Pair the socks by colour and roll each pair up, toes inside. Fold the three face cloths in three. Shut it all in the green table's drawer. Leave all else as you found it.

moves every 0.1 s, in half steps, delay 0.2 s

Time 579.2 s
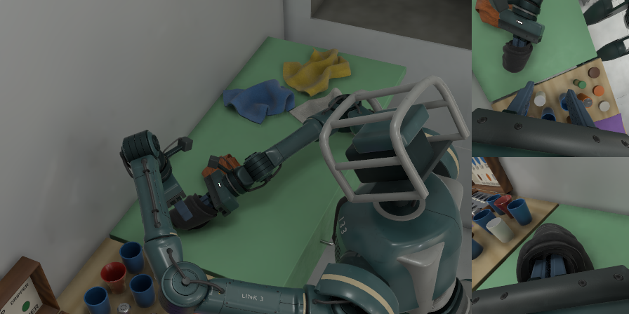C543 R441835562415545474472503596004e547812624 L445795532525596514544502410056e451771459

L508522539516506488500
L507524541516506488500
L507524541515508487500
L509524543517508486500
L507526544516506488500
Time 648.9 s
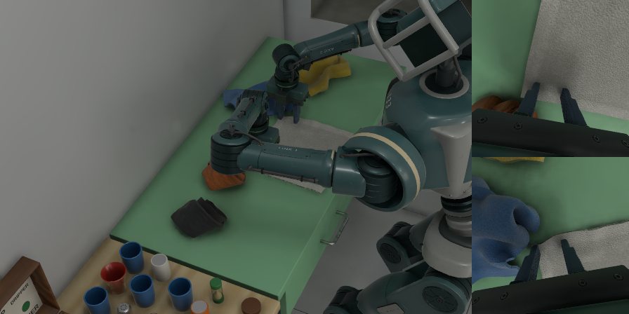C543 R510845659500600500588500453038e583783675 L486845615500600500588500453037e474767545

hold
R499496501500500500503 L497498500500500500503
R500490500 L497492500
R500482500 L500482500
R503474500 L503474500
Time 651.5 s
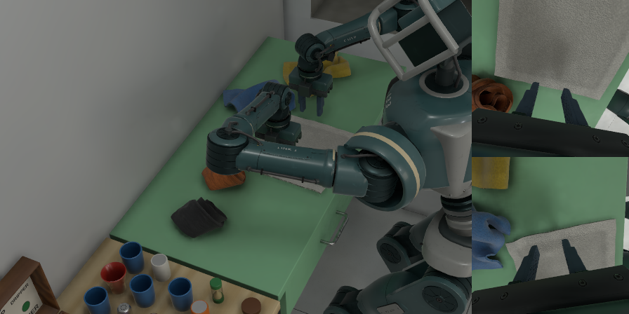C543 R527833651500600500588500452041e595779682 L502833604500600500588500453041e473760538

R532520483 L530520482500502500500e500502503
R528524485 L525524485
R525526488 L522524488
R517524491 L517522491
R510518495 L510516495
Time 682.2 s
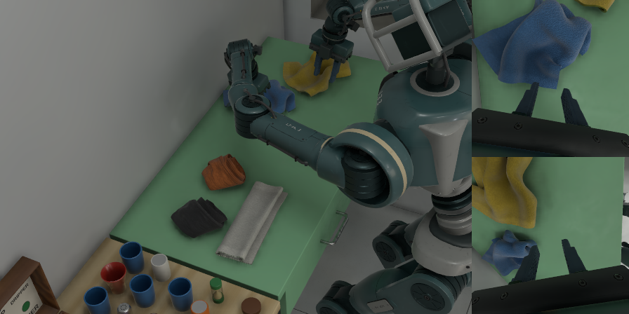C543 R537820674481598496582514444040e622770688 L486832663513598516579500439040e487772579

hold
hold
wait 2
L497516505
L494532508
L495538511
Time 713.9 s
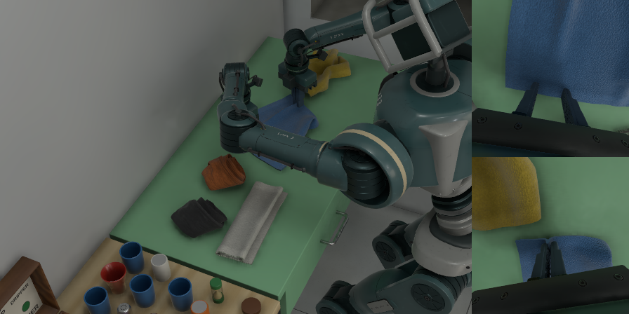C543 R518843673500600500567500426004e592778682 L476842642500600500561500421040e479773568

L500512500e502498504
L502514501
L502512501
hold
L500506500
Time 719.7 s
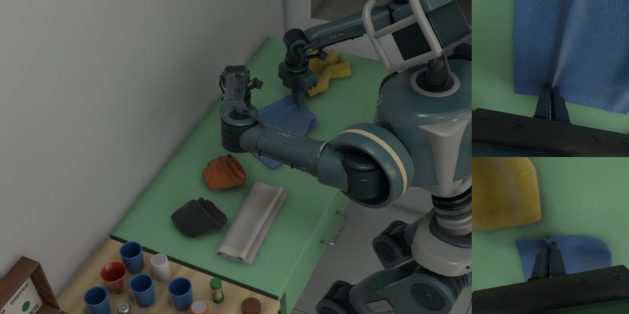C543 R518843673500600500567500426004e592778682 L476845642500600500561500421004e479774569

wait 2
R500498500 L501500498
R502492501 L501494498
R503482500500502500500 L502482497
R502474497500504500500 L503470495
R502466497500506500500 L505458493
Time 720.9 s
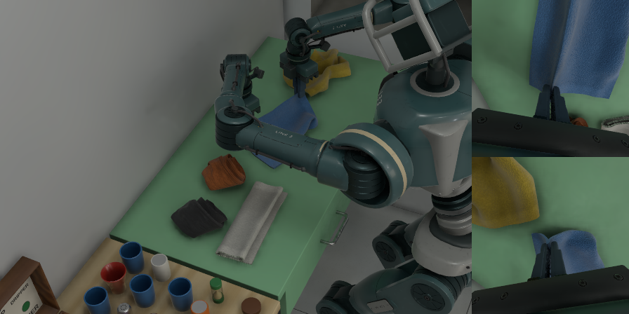C543 R519833672500600500563501422004e593773683 L477833639500600500562500421004e476768565

R506452487500490500500 L517450473498490499500
R507454486500490500500 L518452471500490500500
R507454483500490500500 L518454467500490500500
R507458480500490500500 L520458465498490499500
R504460481498488499500 L521462463498488499500
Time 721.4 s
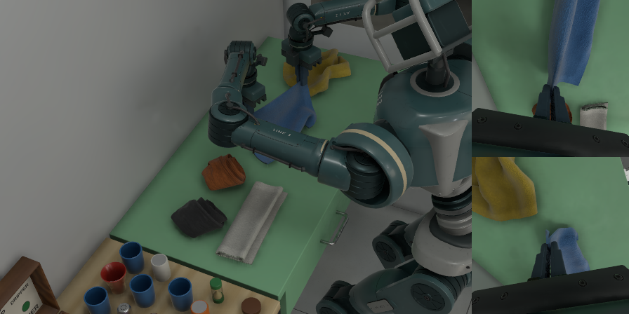C543 R521820669500600500567500426004e595768684 L482819633500600500568500426004e473759559

R504462481498486496500 L522464462497486498500
R503464478496486495500 L521466459496484495500
R501468474496484495500 L522470457495484494500
R499470473496482495500 L522472457495484494500e495480469
R498472472495484494500 L522474457496484495500
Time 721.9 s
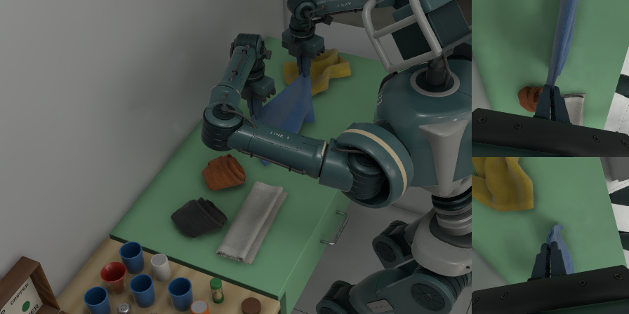C543 R523809663502600499575498434004e594763684 L488808622502600499576498435004e471753550

R498478474496486495500 L519480459496486495500
R498484479498488496500 L514486469496490495500
R499490487497492498500 L509490480497494498500
R500494493498496499500 L506494487498496499500
R500498497
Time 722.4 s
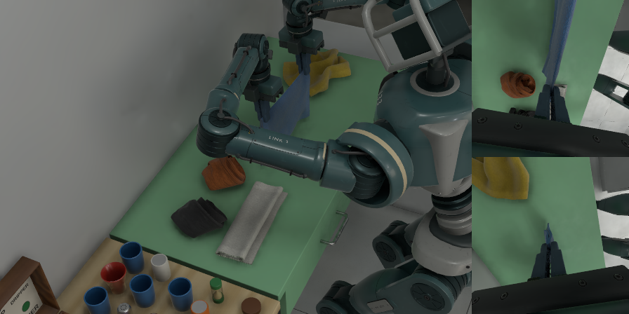C543 R522802656507600496584492446004e589760681 L493802611507600496584492446004e469750542

hold
hold
hold
hold
hold
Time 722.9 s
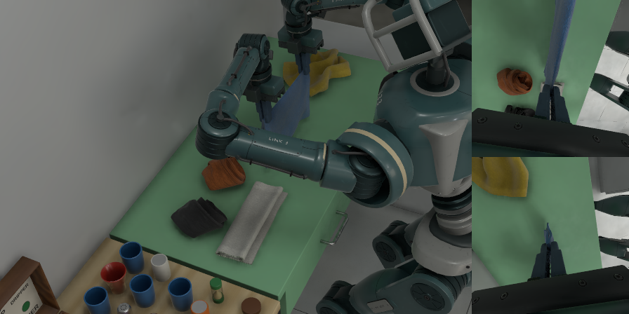C543 R522801655507600496584491447004e588759681 L494801610507600495584491447004e469750540

hold
hold
E506502
E523509
E539516
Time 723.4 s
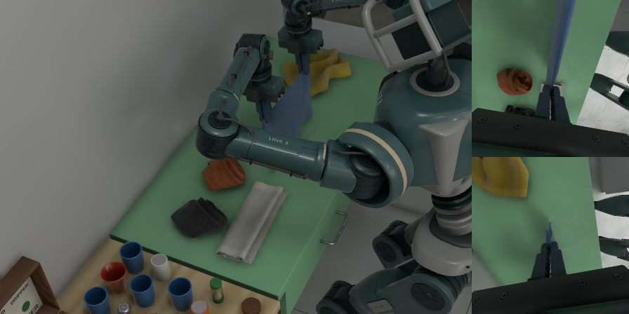C543 R522801655507600496584492447004e588759681 L494801610507600495584491447004e469750541

E541516
hold
hold
hold
hold
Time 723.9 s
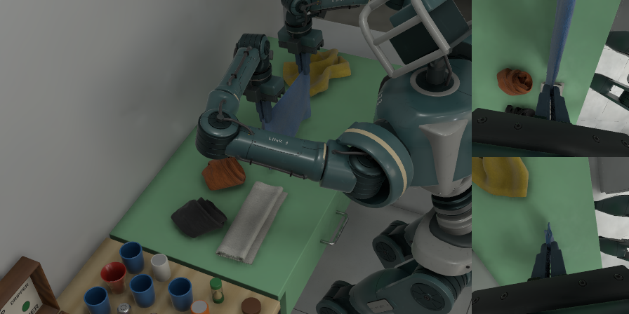C543 R522801655507600496584492447004e588759681 L494801610507600495584491447004e469750541

hold
hold
hold
hold
hold
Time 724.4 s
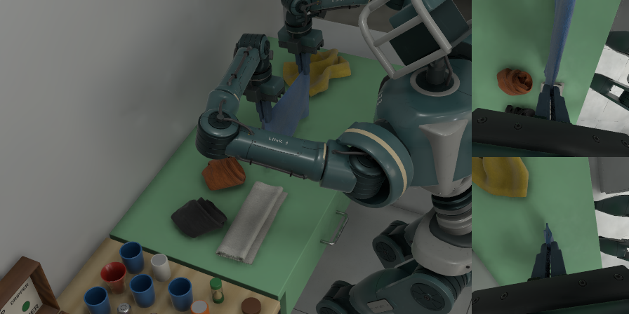C543 R522801656507600496584492447004e588759681 L494801610507600495584491447004e469750541

hold
hold
hold
hold
hold
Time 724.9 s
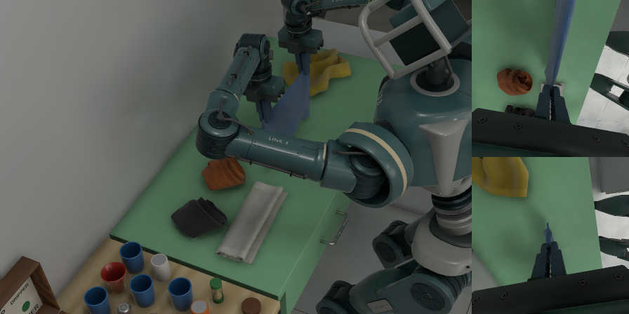C543 R522801655507600496584492447004e588759681 L494801610507600495584491447004e469750541

hold
hold
hold
hold
hold
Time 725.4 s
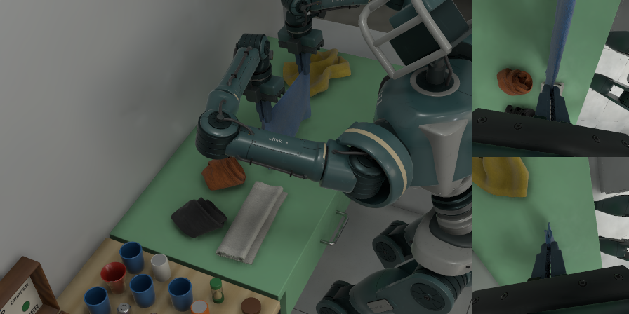C543 R522801655507600496584492447004e588759681 L494801610507600495584491447004e469750541

hold
R500500497 L503500497500498500500
R503500494499498499500 L504500493
R504500490 L506500489499498499500
R506500486499496499500 L508500486
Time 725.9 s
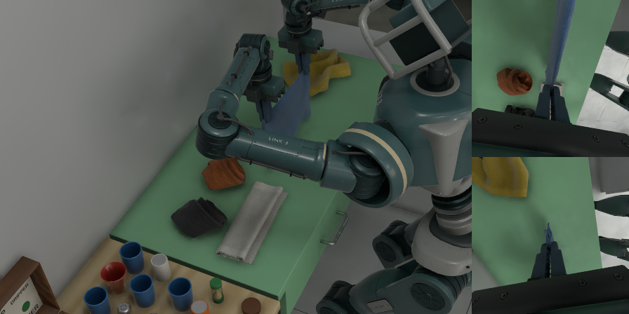C543 R522801655507600496584492447004e588759681 L494801610507600495585491447004e469750540

R507504479499496499500 L511502480499496499500
R510506476499494496500 L515502476499496496500
R510508476497494494500 L517504474499496496500
R511512477497494494500 L517508474499494496500
R514518483497494497500 L520512477497494497500
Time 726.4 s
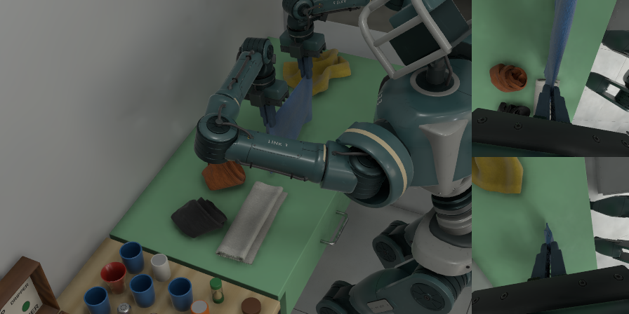C543 R524802651509599495586489450004e588760681 L497801605509599495586489449004e468750537

R514522489499496499500 L518514482497494497500
R513528493 L515520487497496497500e499502493
R510530496 L513526493
R511528494 L513530493
R517526491 L513532493
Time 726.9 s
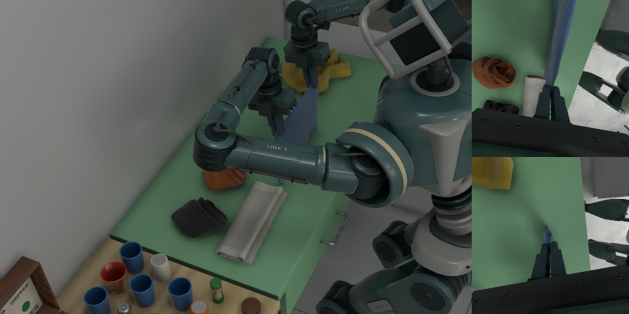C543 R527807647512599494587486453004e588763681 L501805599512599493587486454004e467751533

R520522489 L517528491
R521518490 L520522489
R524516487 L524520487
R525516486 L525518486
R528516486 L528516486
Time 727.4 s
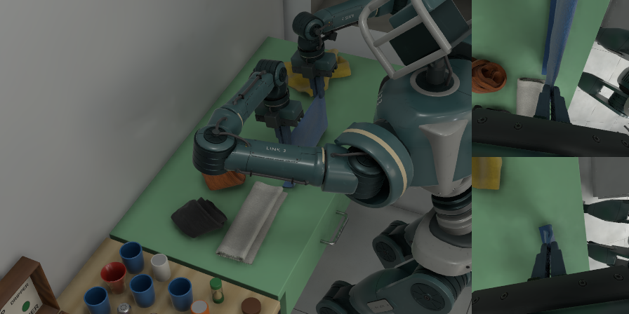C543 R532814644512599494587486453004e591766683 L506813597512599493587486454004e467755534

R528514486e518502507 L530514484
R530514484e518500507 L531514483
R530514484 L531516483
R528514486 L532516484
R527514487499500499500 L530514484
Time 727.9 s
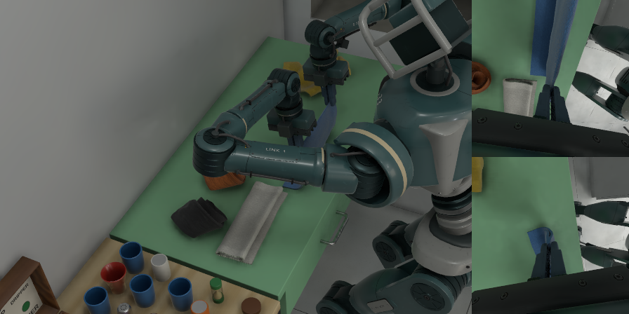C543 R539818640512599494587487453004e596767684 L513817593512599493587486454004e466756534

R528514486499498496500 L530514484499500496500e501502507
R528514486497498494500 L530516484497500494500
R528514486496500493500 L528514486497500494500
R528514486496500493500 L528514486496498493500
R523512489497500494500 L525512486496498493500
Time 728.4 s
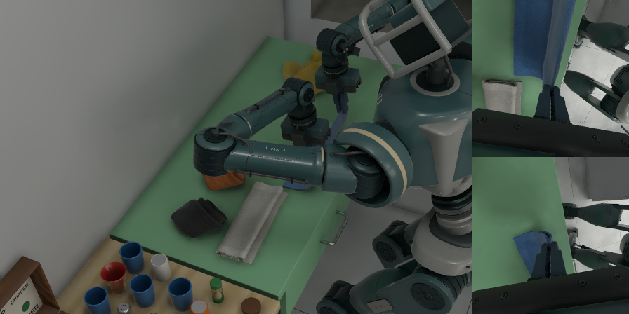C543 R547822636514599493587484454004e599770685 L522822589514599492587484453004e467757536

R518508490497500494500 L520510489497500494500
R516506490 L516508490
R513506493 L513506493499500496500
R508504497499500499500 L510504496
R504502499 L506502497
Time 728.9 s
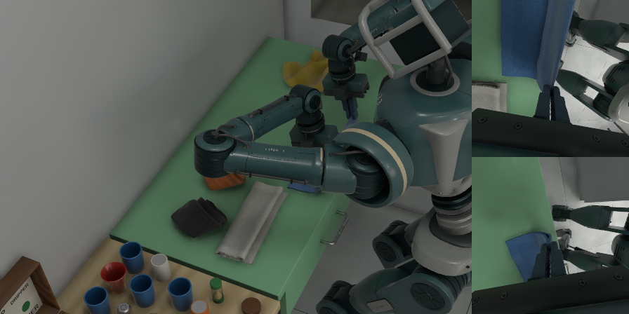C543 R553825633519598490586479454004e601772686 L528825585519598490586479454004e466760537

hold
hold
R500500500
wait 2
R500500500500500497500
R499502501 L499502501499500499500
R496502501497500497500 L496502501499500496500
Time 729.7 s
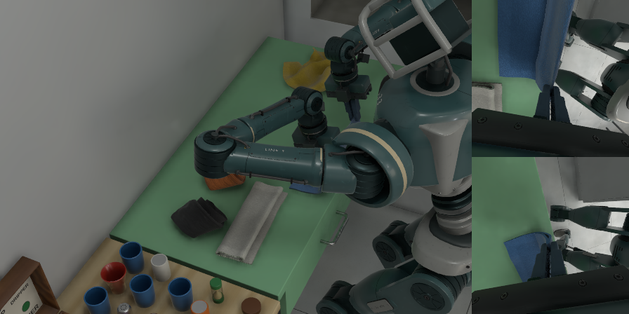C543 R554826632519598489586478454004e602772686 L529826585520597490586477454004e466761538

R496502501497500497500 L496504501499500496500
R494504503497500494500 L494504503497500494500
R493506504497498492500 L492506503496500493500
R490508504496498490500 L490506504494500492500
R490508504494500492500 L490508504494500492500
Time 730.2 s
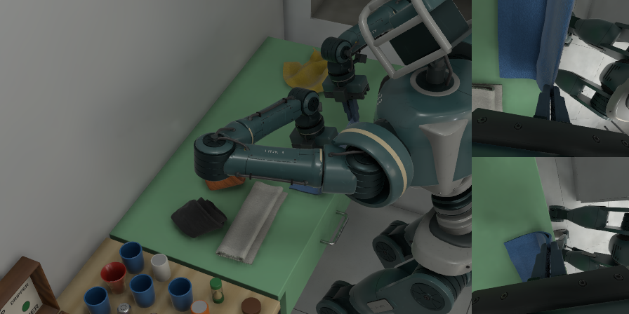C543 R553826633523597488585474454004e600773686 L528826585523597488585474455004e466762537

R489510506494500492500 L489510506496500490500
R489510506496500490500 L486510506496500490500
R486510506496500490500 L486510506496498490500
R486512509496500490500 L487512507494500492500
R486512509496500490500 L487512507494500492500
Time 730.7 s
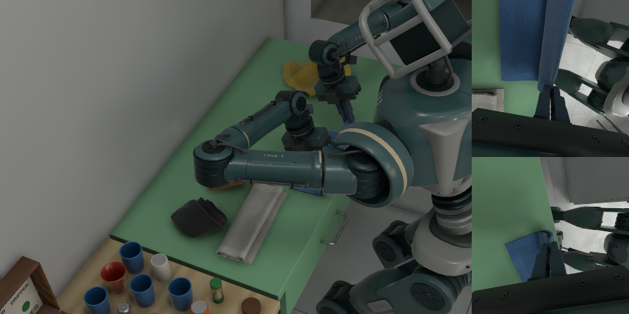C543 R550829634531594484583465456004e596775684 L525829586531594484583465456004e466766535

R486514509494500492500 L484512507496500490500
R484514507494500492500 L483514509496500490500
R484514507496500490500 L486514509494500492500
R486514509497500492500 L486514509494500492500
R486514509497500492500 L484514507496500490500
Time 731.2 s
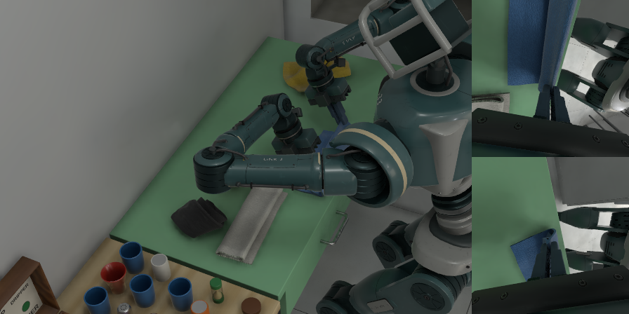C543 R546832636539590479579456458004e591777682 L521832589539590480579456458004e466770534

R486514509496500490500 L484514507496500490500
R484514507494500492500 L484514507496500490500e501506507
R484514507494500492500e477500489 L486514509494500492500
R486514509496500490500e473496487 L484514510494500492500
R486512509496500490500e476498487 L484514507496500490500
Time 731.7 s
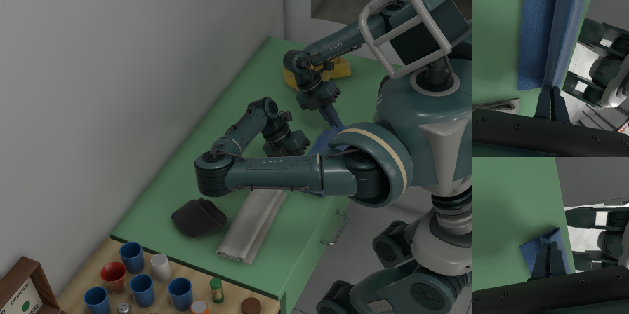C543 R542836638546585475575447460004e586780679 L517836591547585475575447460004e466773536

R487512507494500492500e476498487 L486512506496500490500
R487512507496500493500 L487512507496500493500
R489510506496500493500 L490510507496500493500
R490506504497500494500 L492506506497500494500
R494506503497498494500e484494490 L494506503497500494500
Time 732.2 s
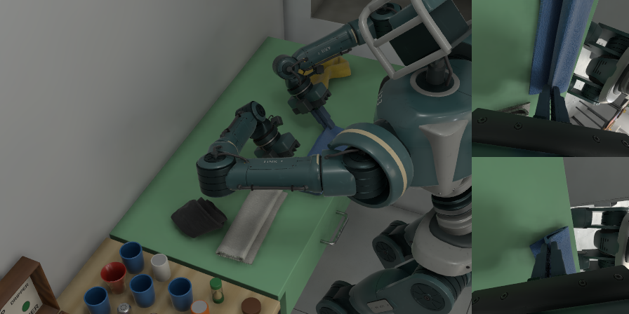C543 R538839641553580471570439462004e579780676 L513840593554579472570439463004e467777538

R496504501e487488493 L496504501
R497502503e490492496
R499500501e496494499 L499500501
hold
hold
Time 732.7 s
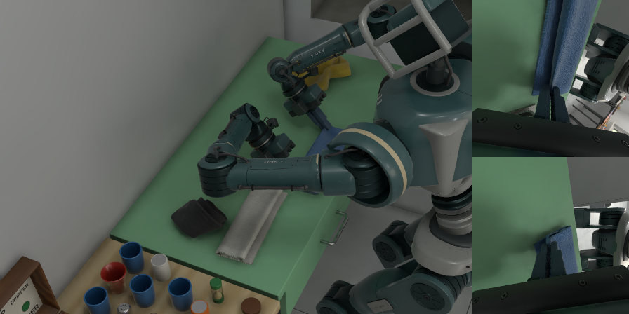C543 R536841641557577470568436464004e576779674 L511841594557577470568436464004e467778540

hold
R500500500500502500514 L500500500500500500514
hold
R500500500499500499500
hold
hold
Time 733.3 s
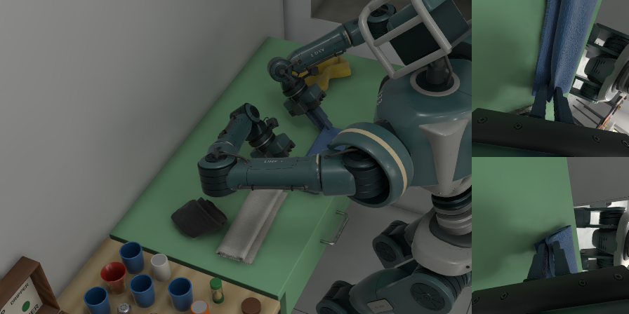C543 R536841641556577470568436464017e576778674 L511841594557577470568436464018e467778540

R499498501 L499498501
hold
hold
hold
R497498503501500501500 L496498501
R492496506503500503500 L490496501500500503500
